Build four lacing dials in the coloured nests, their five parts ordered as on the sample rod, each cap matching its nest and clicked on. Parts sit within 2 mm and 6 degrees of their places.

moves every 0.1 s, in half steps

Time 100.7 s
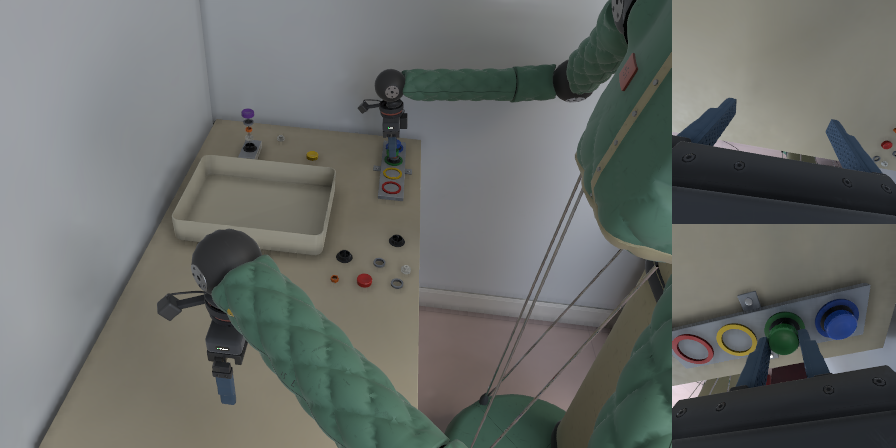C542 R551744607514599498512500599035e670678605 L469688374500600500512500599110e558638285

R505506498
R503506499
R503504499
R505500498
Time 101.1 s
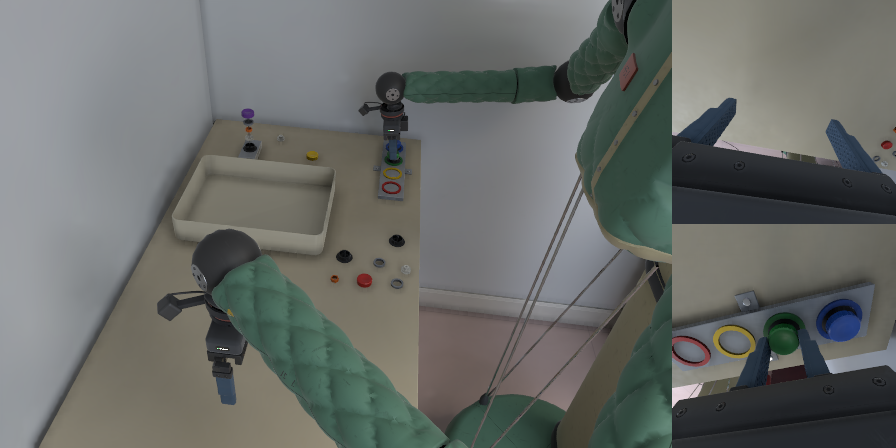C542 R552746606514599498512500599035e670679604 L469688374500600500512500599110e558638285

R507498499
R507498499
R505500498500500504500
R504500497501500512500
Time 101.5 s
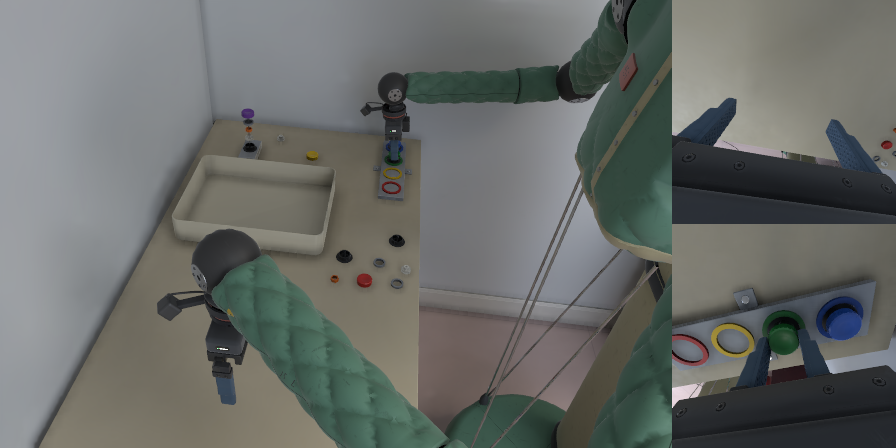C542 R553746606511599498512501599035e672678604 L469688374500600500512500599110e558638285

R503500499503500517500
R503500499504500520500
R501500498502500514500
R501498498501500507500
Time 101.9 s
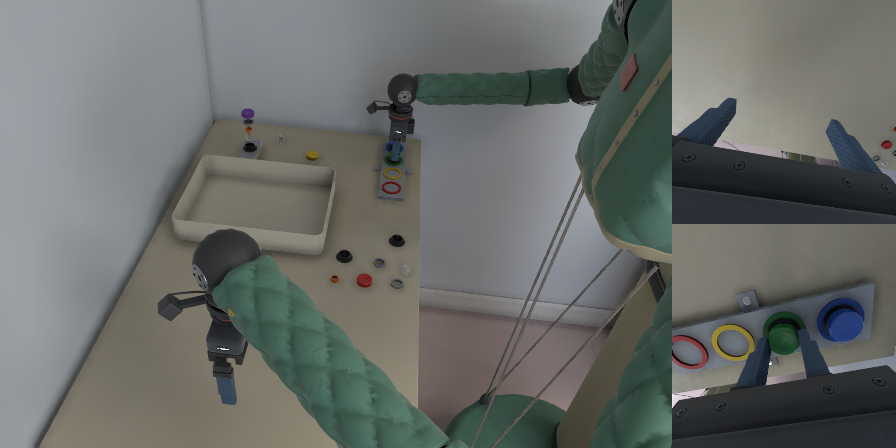C542 R553747606501600500512500599035e678679602 L469688374500600500512500599110e558638285

hold
hold
hold
R501498498
